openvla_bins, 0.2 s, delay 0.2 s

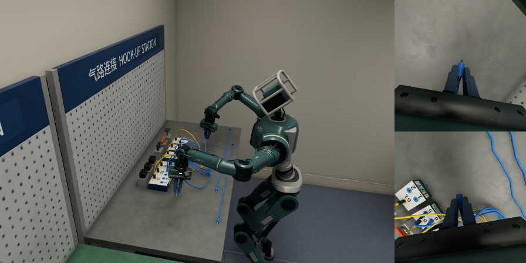R 67 34 2080, -11 78 61, 86 38 -34, 11. L -102 295 1535, -17 93 32, -98 -12 -18, 12. Base. Camera 1101, 3 -90 -44

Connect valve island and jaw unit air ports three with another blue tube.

104 125 118 106 130 144 0 118 108 156 153 117 128 0 128 128 128
